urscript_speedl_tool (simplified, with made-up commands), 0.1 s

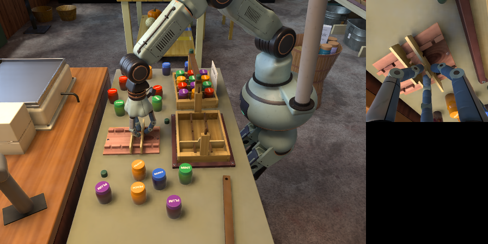R -145 665 779, 0 100 0, 54 1 -84, 18, tips 0 -16 147, 15 9 147, -15 9 147. Base. Camera 715, 1 63 78, 100 -1 0

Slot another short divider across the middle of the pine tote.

speedl(in_tool([0.000, 0.000, 0.000, 0.00, 0.00, 0.00]), a=5)
rq_move(240)
set_thumb([0.000, 0.030, 0.000])
set_index([-0.033, -0.012, 0.001])
set_middle([0.039, -0.017, -0.008])
set_base([0.000, 0.000, 0.00])
